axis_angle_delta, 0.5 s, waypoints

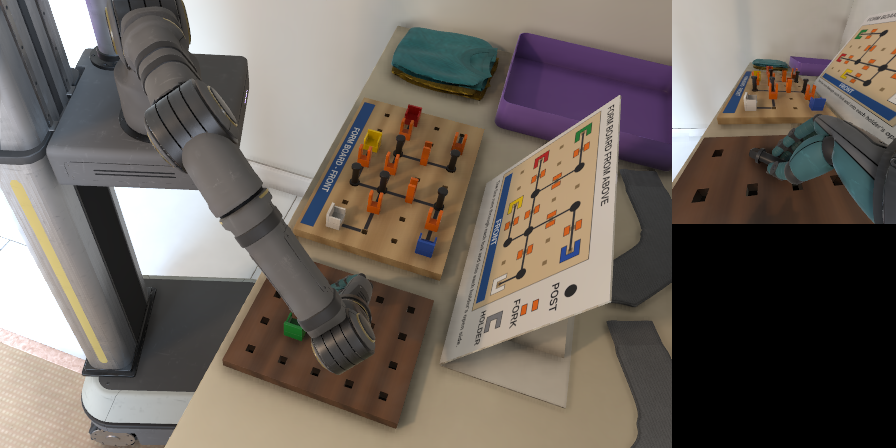R 344 -238 798, -42 46 -78, 75 67 -1, 9, tips 13 27 105, 18 48 106, 3 49 105. Base. Camera 304 -762 1573, 4 65 -76, 100 0 6

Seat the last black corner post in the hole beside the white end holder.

position: 0.0 0.0 5.8; rotation: -0.59 -0.62 0.52 8.0; gripper: 0.0; thumb: 0.1 0.9 -0.2; index: -0.1 -0.4 -0.2; middle: 0.0 -0.1 -0.1
base: 0.0 0.0 0.0
